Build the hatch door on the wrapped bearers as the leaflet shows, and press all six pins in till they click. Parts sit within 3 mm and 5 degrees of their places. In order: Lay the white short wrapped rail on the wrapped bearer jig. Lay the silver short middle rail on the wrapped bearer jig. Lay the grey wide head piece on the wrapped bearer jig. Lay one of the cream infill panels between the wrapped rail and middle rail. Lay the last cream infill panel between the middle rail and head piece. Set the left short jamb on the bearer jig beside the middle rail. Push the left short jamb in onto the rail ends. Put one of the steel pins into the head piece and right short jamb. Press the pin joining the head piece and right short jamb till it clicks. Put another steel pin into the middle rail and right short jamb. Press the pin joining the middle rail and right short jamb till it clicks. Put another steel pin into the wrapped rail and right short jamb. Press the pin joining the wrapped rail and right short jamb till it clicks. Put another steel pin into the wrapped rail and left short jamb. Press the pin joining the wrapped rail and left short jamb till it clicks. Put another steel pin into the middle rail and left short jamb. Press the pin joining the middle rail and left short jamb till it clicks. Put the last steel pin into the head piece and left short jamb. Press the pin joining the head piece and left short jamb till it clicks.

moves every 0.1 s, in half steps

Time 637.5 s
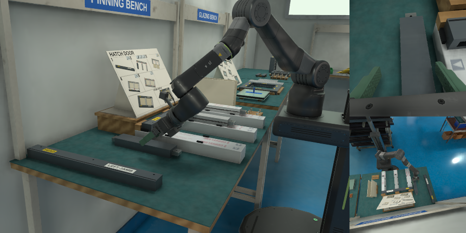C516 R478593496435568532544500590092e565479513

R475526514
R473530518
R475528518
R480520513500500502500
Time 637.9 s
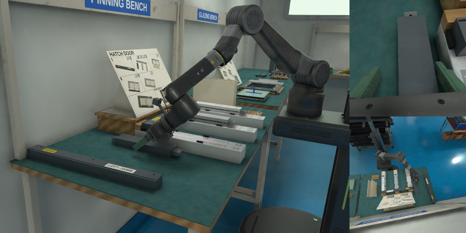C516 R472599500435568532544500590092e560485515

R489512506
R495504503
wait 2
R504498501500500500460
R504498501500500500460
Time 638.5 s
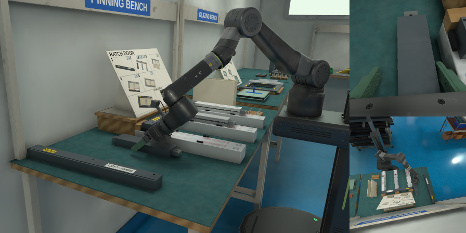C516 R470601500434568532544500590092e559488515

R502498500500500500460
hold
hold
R502496500500500500460
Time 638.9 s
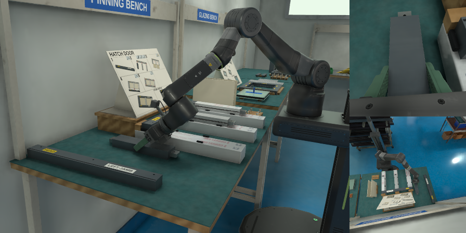C516 R470601500435568532544500590058e559488515

R502496500500500500490
R502496500500500502490
R504496501500500502490
R504498501
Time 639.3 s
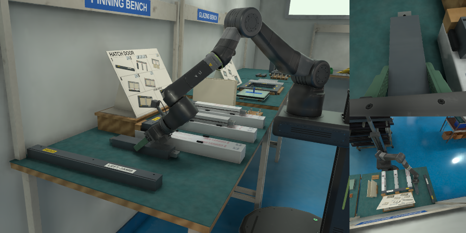C516 R470601500434568532544500590058e559487515

hold
hold
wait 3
R502482500
R502464500
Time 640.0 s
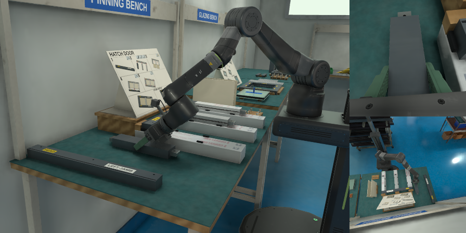C516 R470599500434568532544500590058e559487515

R502438500
R504420503
R510408504
R524408504
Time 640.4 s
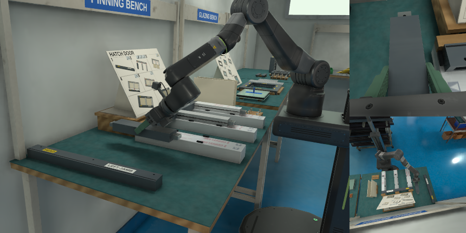C516 R471582500434568532544500590058e564476518

R556426507
R587450512
R605470515
R609482514
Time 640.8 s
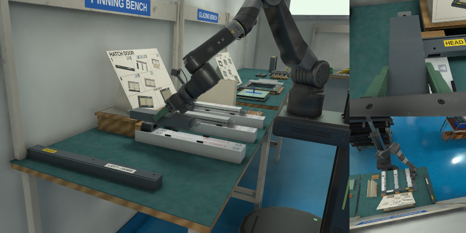C516 R490573503434568532544500590058e576461520

R611498516
R609510516
R601522514
R585530512500500498500
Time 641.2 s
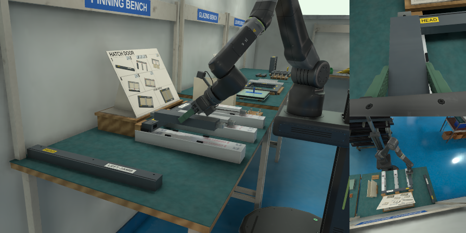C516 R512576506434568532544500590058e586454519

R551542508
R517548505
R502540502
R502524500
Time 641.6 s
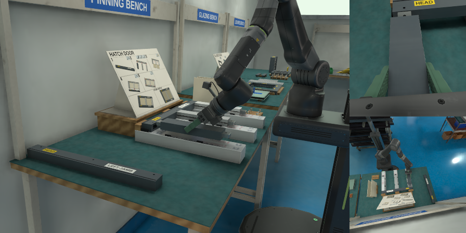C516 R516584506434568532544500590058e584458514

hold
R502500500
hold
hold
R502502502
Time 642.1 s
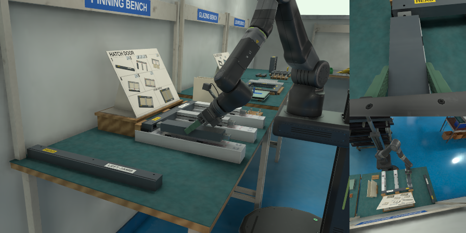C516 R516585506434568532544500590058e583459514

R500506502
R500514502
R497518504502500500500
R493512505
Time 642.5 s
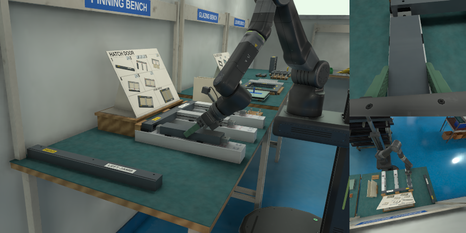C516 R515589507435568533544499590058e581461512

R489504506
R486502510
R486502512
R484502512
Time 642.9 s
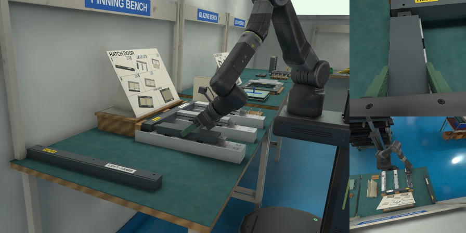C516 R512589508434568532544500590058e579462513

R480502513
R477500515
R480500513
R486500510
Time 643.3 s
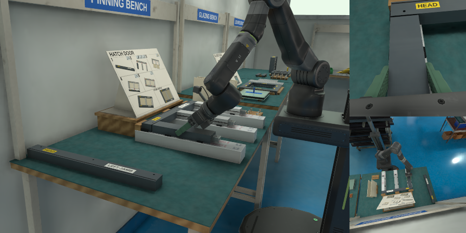C516 R508589510434568532544499590058e577463516

R491500507
hold
hold
R497502504500500500525
hold
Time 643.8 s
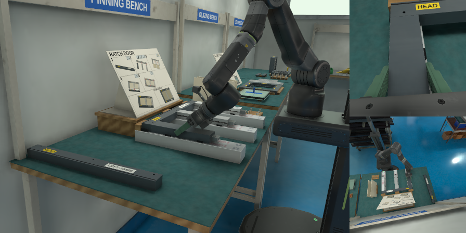C516 R507589511434568533544500590058e577463516

hold
hold
hold
hold
R504494501
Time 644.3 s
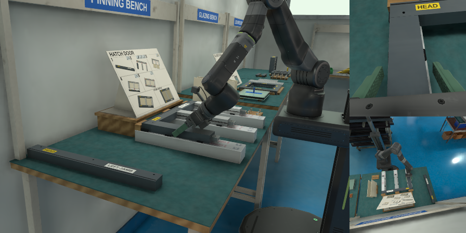C516 R506589511435568533544499590083e576463516

R506488499
R511474496
R517460495
R521450493
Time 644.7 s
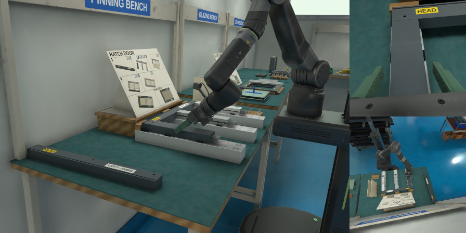C516 R508584510434568533544499590083e580459517

R522448491
R517454493
R513470496
R509484497
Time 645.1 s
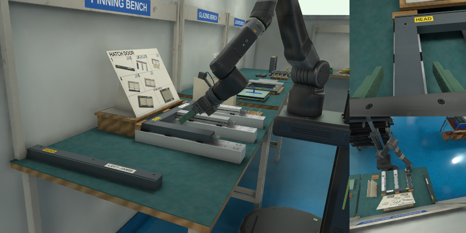C516 R512575509434568533544499590083e586453520

hold
hold
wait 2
R502498502
B497497500
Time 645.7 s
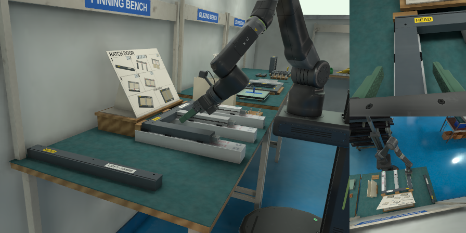C516 R512575508434568533544499590083e587453520

B493492500
B487485500
B481479500
B476473500
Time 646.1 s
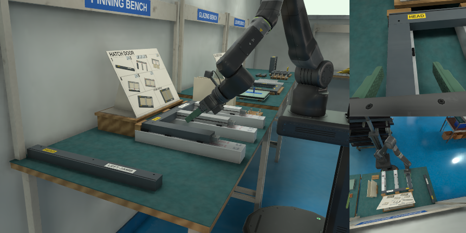C516 R519575511435568533544499590083e594452523

B472468500
B468464500
B464460500
B460456500
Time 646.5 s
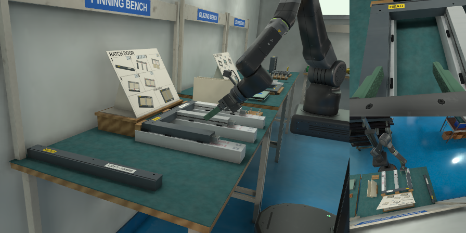C516 R538575519435568533544499590083e613452530

B457452500
B455450500
B454448501
B453447501
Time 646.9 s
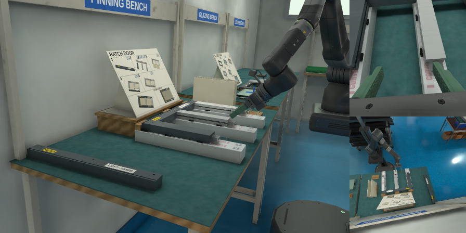C516 R565574530434568533544499590083e640452541

B452446500
B452447500
B454448500
B456450500
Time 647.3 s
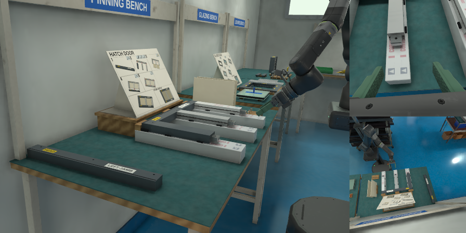C516 R594574541434568533544499590083e668452552

B458452500
B460456500
B463460500
B467464500
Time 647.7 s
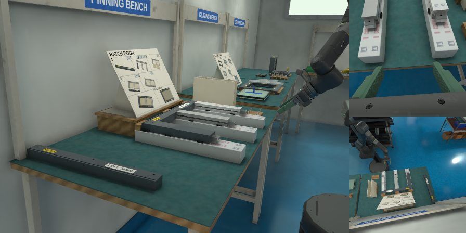C516 R615574550434568533544499590083e692453562

B472468500
B477473500
B482479500
B487485500
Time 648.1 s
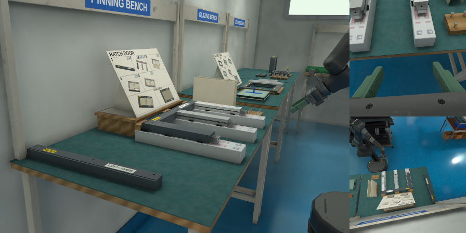C516 R631574556434568533544499590083e707453568

B492491500
hold
hold
hold
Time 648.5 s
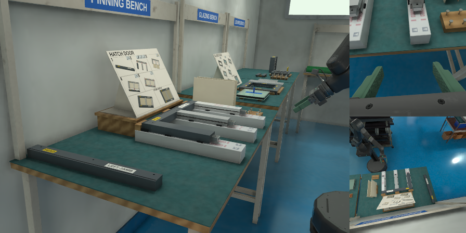C516 R635574558434568533544499590083e710453569

hold
hold
R494498513502500502460
R483500528503500507460
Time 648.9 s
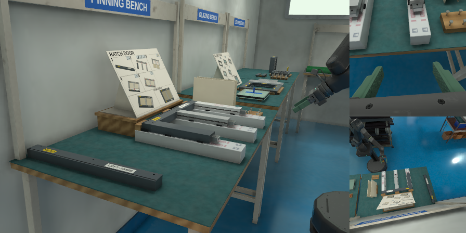C516 R635574559434568533544499590083e709453570

R467502551504500511460
R456502574506500515500
R446502586507500519500
R443502590509500522467
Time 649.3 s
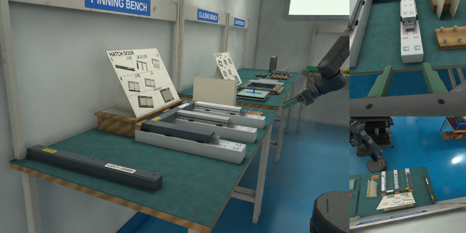C516 R625575573427559535544500590043e704455573

R445504590509502522500
R445502590509502522500
R443502590509500520500
R443502590509500520500
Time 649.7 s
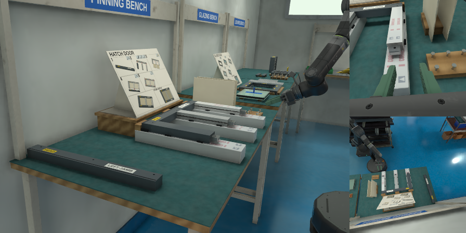C516 R613576592420546539544501590029e694462579

R445502592509500522500
R445502590511500522500
R445502590511500522500
R445500588509500522500
